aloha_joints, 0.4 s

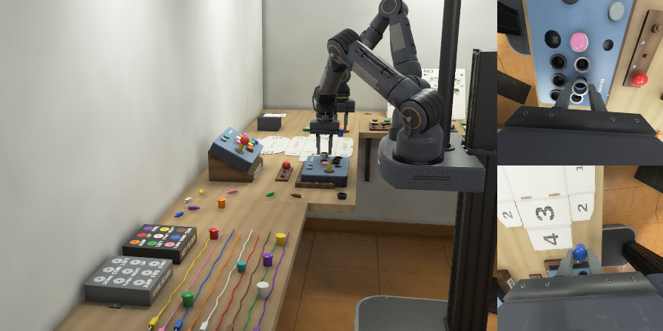R joints 32 15 9 125 -35 37 -87, 325 -347 137, 0 0 -100, -100 0 0, 26. L joints -39 69 13 81 -34 51 -18, 379 -179 82, 0 0 -100, 100 0 0, 33. Torso joints 569. Base. Camera 246 1953 640, 19 -94 -28, -98 -19 -2
[-0.689, 1.207, 0.227, 1.411, -0.594, 0.894, -0.311, 0.30, 0.566, 0.267, 0.150, 2.173, -0.614, 0.648, -1.510, 0.24, 0.569, 0.000, 0.000, 0.000]

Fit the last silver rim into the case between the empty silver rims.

[-0.687, 1.234, 0.216, 1.411, -0.603, 0.864, -0.305, 0.00, 0.566, 0.267, 0.150, 2.173, -0.614, 0.648, -1.510, 0.00, 0.569, 0.000, 0.000, 0.000]
